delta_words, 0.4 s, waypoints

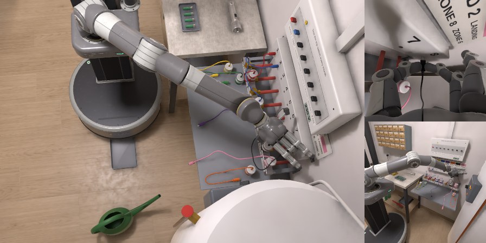R 523 1338 338, 77 46 -45, 8 -76 -64, 5, tips 0 -20 159, 30 95 177, 0 8 162, -30 95 176. Base. Camera 1597, 6 95 31, 100 -6 0

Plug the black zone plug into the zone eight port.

R right 8 up 1 away 3 tipaway 0 close 5t500521486i500500500m500468473r500500500 B500500500
